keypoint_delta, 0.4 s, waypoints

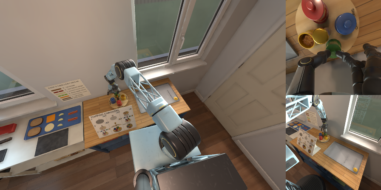R -346 1042 741, 2 100 -1, -100 2 7, 13, tips 0 -20 176, 30 97 175, 0 17 178, -30 106 172. Base. Camera 1168, 0 83 56, 100 0 0

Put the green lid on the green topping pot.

R504485500505500499496501500t500498500i500501500m500502500r500500500 B500500500
